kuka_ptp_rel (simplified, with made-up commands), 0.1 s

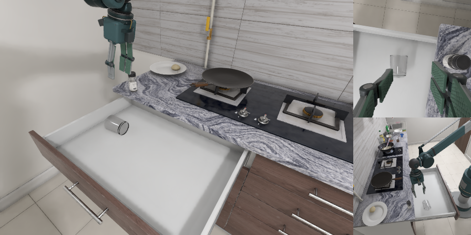R joints -13 24 112 13 89 101, 839 264 1061, -4 22 -97, 100 5 -3, 76. Torso joints 69. Camera 304 -317 1359, 71 38 -59, 49 -87 3

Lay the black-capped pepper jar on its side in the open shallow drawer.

PTP_REL {A1 2.12, A2 1.46, A3 -0.16, A4 4.56, A5 0.49, A6 -2.22}
